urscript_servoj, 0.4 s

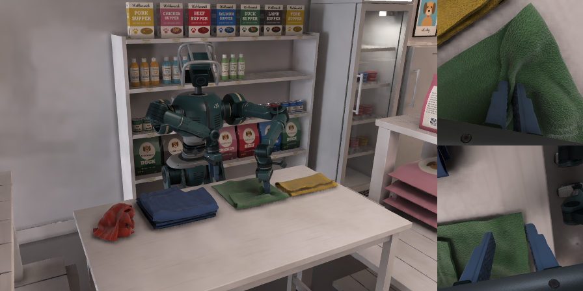R joints 111 22 -119 124 -92 63 9, 347 -58 961, 13 1 -99, -99 0 -13, 40. L joints 96 18 -114 74 -84 77 -80, 540 128 926, 1 15 -99, 71 -70 -10, 9. Torso joints 431. Base. Camera 1919 -830 1723, -84 43 -33, 45 89 1
servoj([1.9410, 0.3797, -2.0713, 2.1649, -1.6084, 1.1012, 0.1629]) # right
rq_move(162) # right
servoj([1.6750, 0.3187, -1.9970, 1.2957, -1.4664, 1.3404, -1.4028]) # left
rq_move(234) # left
set_torso([0.431])
set_base([0.000, 0.000, 0.0000])

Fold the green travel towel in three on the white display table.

servoj([1.9421, 0.3792, -2.0706, 2.1649, -1.6068, 1.1026, 0.1626]) # right
servoj([1.7020, 0.4143, -2.0181, 1.4263, -1.4879, 1.2253, -1.3629]) # left
rq_move(159) # left
set_base([0.000, 0.000, -0.0002])
